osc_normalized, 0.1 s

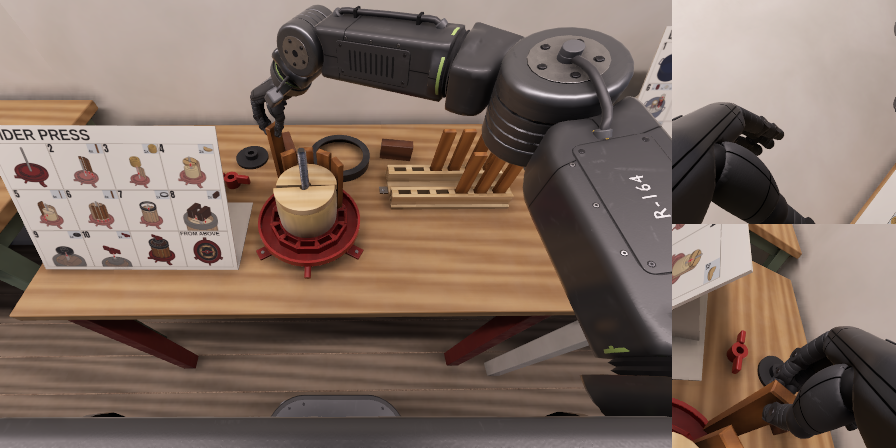R 602 122 229, 0 -1 -100, 58 81 -1, 8, tips 13 31 105, 20 51 105, 6 51 105, -9 36 47, -18 35 43. L 451 406 419, 55 -27 -79, -71 34 -62, 81, tips 13 10 103, 18 -89 104, 3 -90 105, -11 -90 102, -24 -88 86. Base. Head 0 54. Camera 126 3 584, 58 0 -82, 0 -100 0

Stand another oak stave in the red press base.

[-0.057, -0.007, -0.029, 0.001, 0.002, 0.029, 1.00, 0.000, 0.000, 0.000, 0.000, 0.000, 0.000, 0.000, 0.000, 0.000, 0.000, 0.000, 0.000, 0.000, 0.000, 0.000, 0.000, 0.000, 0.000, 0.000, 0.000, 0.000, -1.00, 0.000, 0.000, 0.000, 0.000, 0.000, 0.000, 0.000, 0.000, 0.000, 0.000, 0.000, 0.000, 0.000, 0.000, 0.000, 0.000, 0.000, 0.000, 0.000, 0.000]
